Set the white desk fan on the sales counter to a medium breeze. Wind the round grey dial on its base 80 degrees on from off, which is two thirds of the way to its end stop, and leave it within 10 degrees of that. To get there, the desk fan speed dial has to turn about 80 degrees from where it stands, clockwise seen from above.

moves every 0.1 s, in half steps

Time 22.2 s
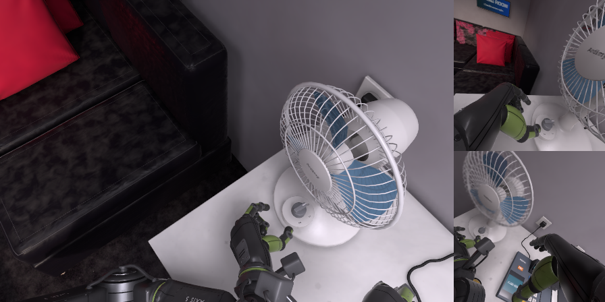C562 R540630259500600499581501559096t515488623i521606624m504606625r487607622l472604602e542614178 L523674307558562552566501425029t515484624i515423626m506456574r490460566l479461559e451686273

L527508498e516480513
L513504501e507486512
L503502503e502492510
hold
hold
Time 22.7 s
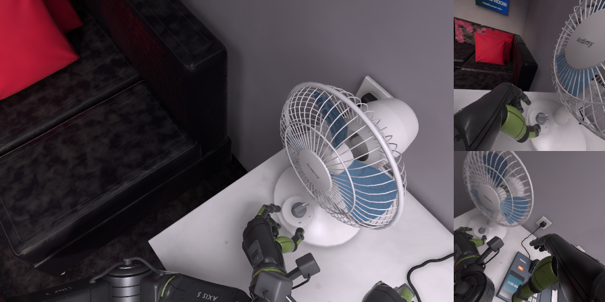C562 R540630259500600499581501559096t515488623i521606624m504606625r487607622l472604602e542614178 L529676307558563552566500425029t515484624i515423626m506456574r490460566l479461559e453682276

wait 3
L496496500
hold
hold
L496500501
L501508508e497498510
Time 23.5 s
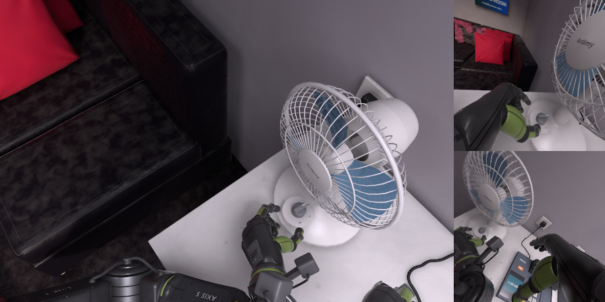C562 R540630259500600499581501559096t515488623i521606624m504606625r487607622l472604602e542614178 L529676307558563552566500425029t515484624i515423626m506456574r490460566l479461559e452683276

L504518516e496498512
L510526522e495500508
L515532524499502498500
L520532525
L522530524t500498500i500501500
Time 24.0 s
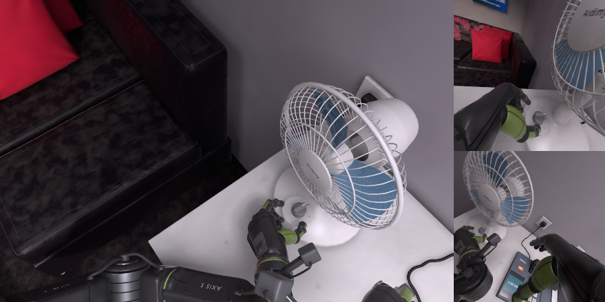C562 R540630259500600499581501559096t515488623i521606624m504606625r487607622l472604602e542614178 L532683312559562551566500425029t515484624i515423626m506456574r490460566l479461559e451683278

L520524518t500494499i500506499m500500499r500500499l500500499
L516520513t500499500i500501500m501500500r500500501l501500500
L510512509m500500501r500500501l500500501e506492504
L504506505t500502500m500500501l500500501e504492509
L501502504e503494507
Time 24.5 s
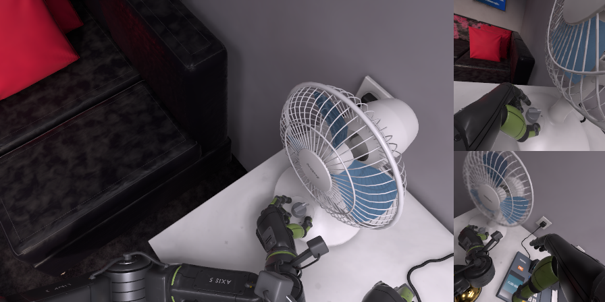C562 R540630259500600499581501559096t515488623i521606624m504606625r487607622l472604602e542614178 L537689316559562551566499425026t515482624i515424626m506457575r490460567l479461560e453681278

Lr500500499
L498498501
hold
hold
L499496498501502502500
L499494498t500495500i500506500
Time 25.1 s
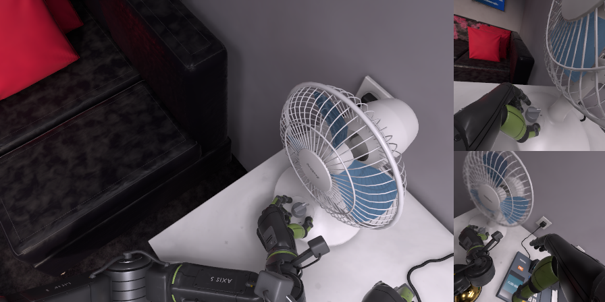C562 R540630259500600499581501559096t515488623i521606624m504606625r487607622l472604602e542614178 L537689317559563551565500424026t515482624i515424626m506457575r490460566l478461560e453681278

L500494500500502500500t500499500i500502500
Lt500494500i500507499m500500498r500500499l500500499
Lt500491500i500506500m500500499r500500501
Lt500495500i500505500r500500501
Lt500497500i500499500m500500501l501500500
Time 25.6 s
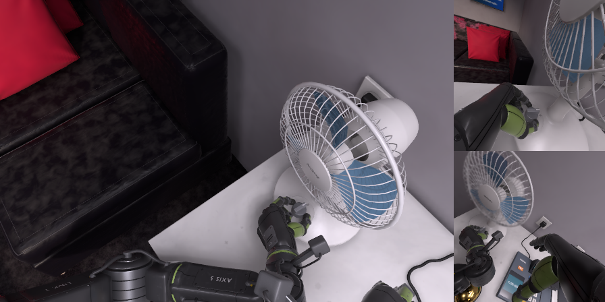C562 R539630259500600499581501559096t515488623i521606624m504606625r487607622l472604602e542614178 L537689317559563550565500424015t515474624i515431625m506457574r490460567l479461559e453681279

Li500504499
Lt500493498i501509498m500500499r500500498l501500499
Lt501488497i502514497m500500497r500500497l500500497
L497498499t501487497i502514497m500500497r500500497l501500497
L497498499500502500500m500500497r500500497l501500497
L498498501499508503500i502514496m500500497r500500497
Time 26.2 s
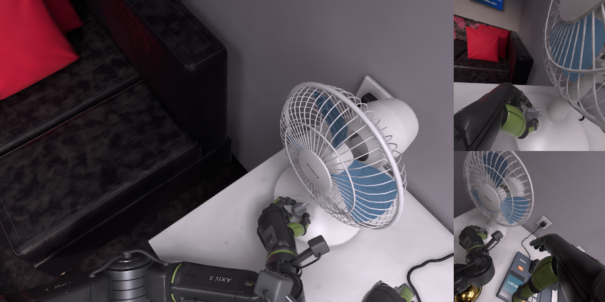C562 R540630259500600499581501559096t515488623i521606624m504606625r487607622l472604602e542614178 L537689317560563550564500423012t515472624i516433625m507457570r490460562l479461556e453681279

L496498501496514506500m500500497r500500497l500500498
L497496503495522508500m500500497r500500497l500500498
L498496505495530508500
L498496505495536508500m500500497r500499497l500499498
L498498505496536508500
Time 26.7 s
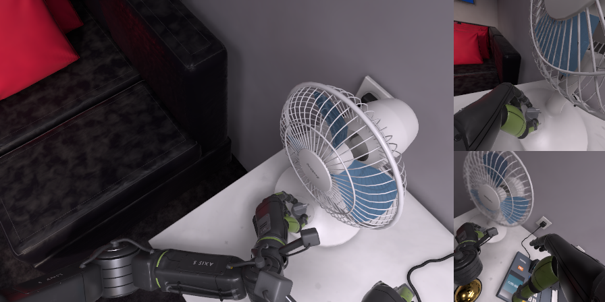C562 R539630259500600499581501559096t515488623i521606624m504606625r487607622l472604602e542614178 L537689317565570530542500409013t515473624i516433625m507456565r490460558l479460553e446683284

L498498505498536507500
L498498505498534507500i501513496m500499498r500499499l500499499e467498536
L500498504498536507500
L500498504500536504500
L500500504499536503500m500499499r499499499l500499499
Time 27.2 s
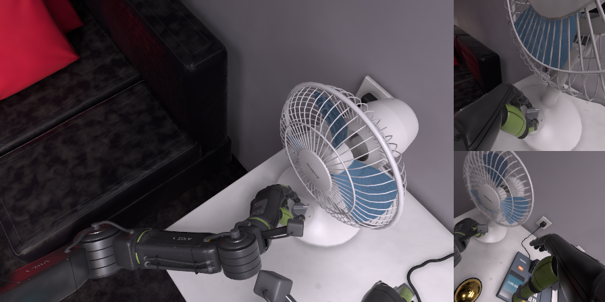C562 R539630259500600499581501559096t515488623i521606624m504606625r487607622l472604602e542614178 L537689317568573507510500400013t516473624i515433625m507455563r490459557l478459551e437683293

L500500504501536502500
L500500504500536500500
L500500504500536500500
L500500504501536502500
L501502504501536502500e473480531
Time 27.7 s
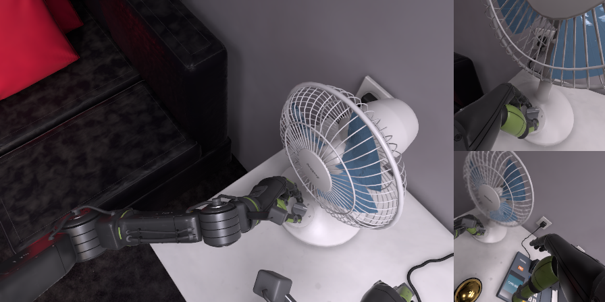C562 R539630259500600499581501559096t515488623i521606624m504606625r487607622l472604602e542614178 L537688318565574484476500403014t516473624i515434625m507455562r490458556l478458551e428681301

L501502502500536500500
L501502502501536502500
L503502501501536502500
L503502501499536503500
L503504501499534503500
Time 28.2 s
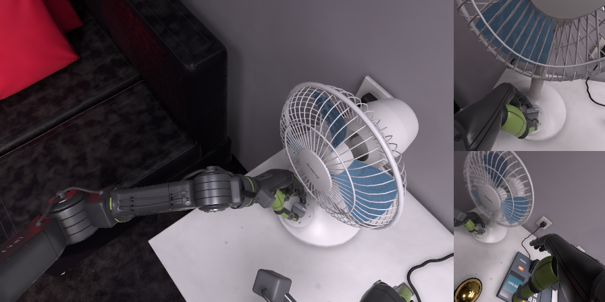C562 R539630259500600499581501559096t515488623i521606624m504606625r487607622l472604602e542614178 L537688318557574465448500415014t516473624i515434625m507455562r490458556l478458551e423675308

L502504499501530502500
L502504499501524502500
L501504497500516500500t499486496i502513497r500499499
L501504497500508500500
hold
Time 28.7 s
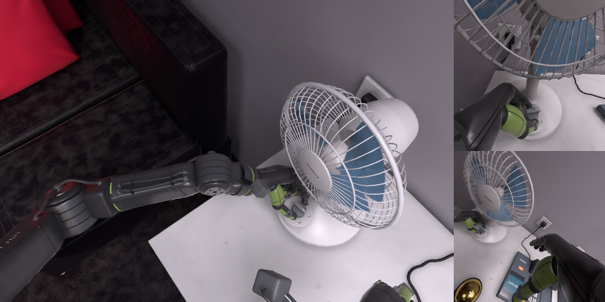C562 R539630259500600499581501559096t515488623i521606624m504606625r487607622l472604602e542614178 L537688318550574455433500426014t516473624i515434625m507455562r490457556l478458550e423672311

L500504496
L500504496501500502500
hold
L499498498500500500500
hold
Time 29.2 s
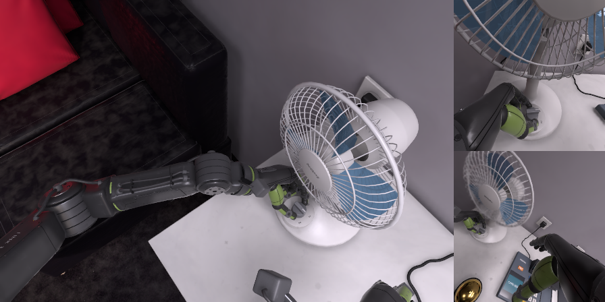C562 R539630259500600499581501559096t515488623i521606624m504606625r487607622l472604602e542614178 L537688318550573454432500426014t515473624i515433625m507455562r490457556l478458550e423672311

hold
hold
Lt500488497i502512497
Lt500495499i501505499
Lt500501500i500499500
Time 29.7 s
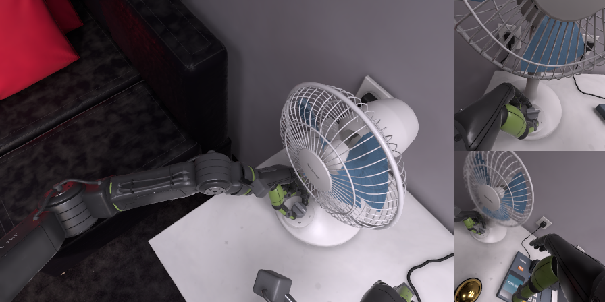C562 R539630259500600499581501559096t515488623i521606624m504606625r487607622l472604602e542614178 L537688318550574454433500426014t515473624i516433625m507455562r490457556l478458550e422672311

Lt500503500i500497500
Lt500504500i500496500
Lt500506500i500494500m500501504r500501502l500501501
Lm500501506r500502506l501502505
Lm500500506r500501504l500502504
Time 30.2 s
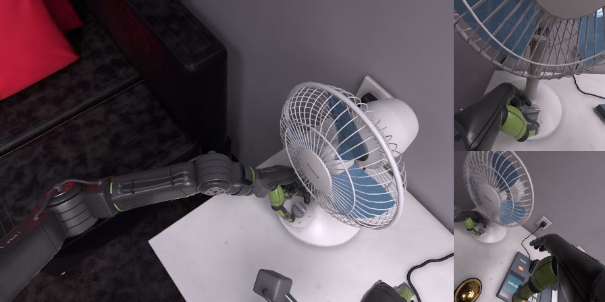C562 R539630259500600499581501559096t515488623i521606624m504606625r487607622l472604602e542614178 L537688318550574455433500426023t515480624i515426625m507456566r490459558l478459552e423672311

Lm500500506r500502504l500500504
L493496503501500502500m500501505r500501505l500501504
L484494508m500501504l501501504
L468484512r500499503
L454474513
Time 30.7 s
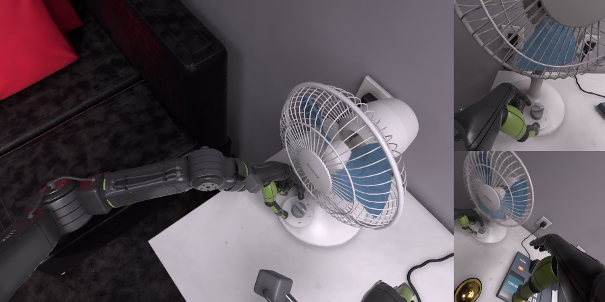C562 R539630259500600499581501559096t515488623i521606624m504606625r487607622l472604602e542614178 L532686320550574455433500426025t515481624i515426625m507457574r490460565l479461559e420671312

L441464509r500500501l500500501
L434456499t500503500i500497500
L432454489t500512500i500488500
L434452482
L435454475
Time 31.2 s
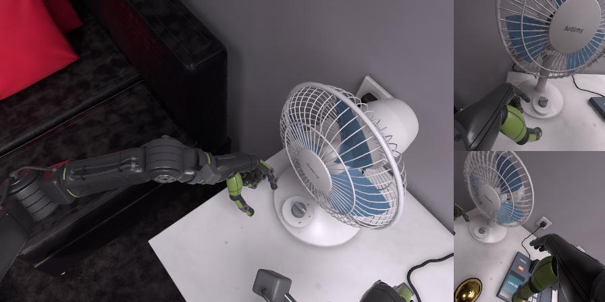C562 R539630259500600499581501559096t515488623i521606624m504606625r487607622l472604602e542614178 L515675319550574455433500426040t515491624i515415625m507457574r490460566l478461560e404668316

L438452472
L444458470
L453462471
L466470477e471478507
L475480484
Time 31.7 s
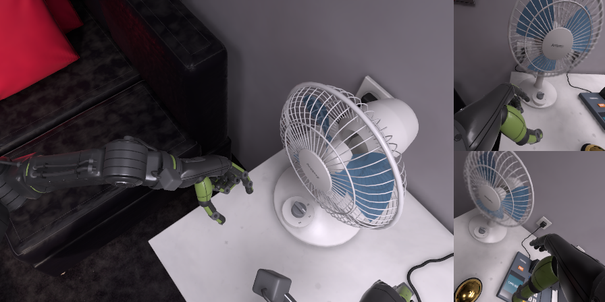C562 R539630259500600499581501559096t515488623i521606624m504606625r487607622l472604602e542614178 L503666313549574455433500426043t515493624i515414625m507457574r490460566l478461560e392662319

L488488490500500500500
L495494493
hold
hold
hold
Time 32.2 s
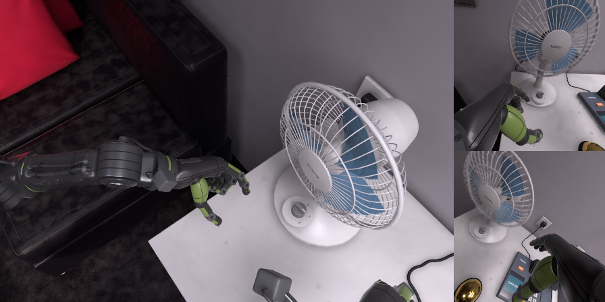C562 R539630259500600499581501559096t515488623i521606624m504606625r487607622l472604602e542614178 L501665312549574455433500426043t515493624i515414625m507457574r490460566l478461560e390661319

hold
hold
L502496495
hold
hold
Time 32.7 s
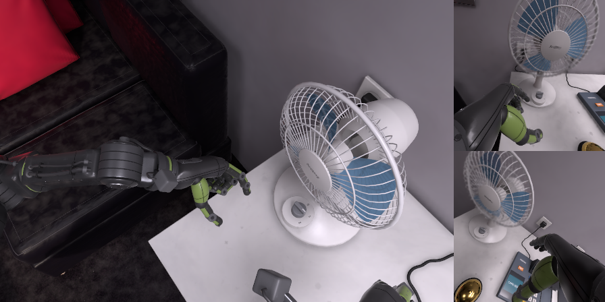C562 R539630259500600499581501559096t515488623i521606624m504606625r487607622l472604602e542614178 L501664311549574455433500426043t515493624i515414625m507457574r490460566l478461560e391661319

hold
hold
hold
hold
hold
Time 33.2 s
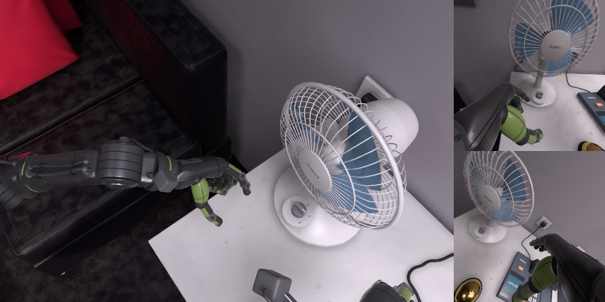C562 R539630259500600499581501559096t515488623i521606624m504606625r487607622l472604602e542614178 L501664311549574455433500426043t515493624i515414625m507457574r490460566l478461560e391661319

hold
hold
hold
hold
hold
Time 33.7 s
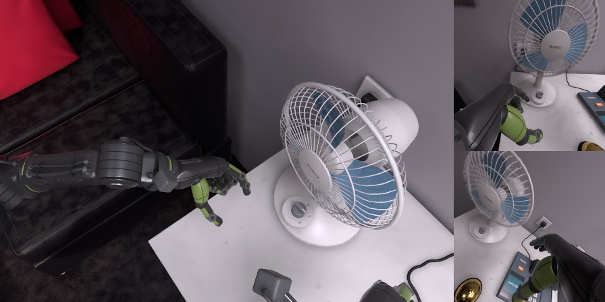C562 R539630259500600499581501559096t515488623i521606624m504606625r487607622l472604602e542614178 L501664311549574455433500426043t515493624i515414625m507457574r490460566l478461560e391661319

hold
hold
hold
hold
hold
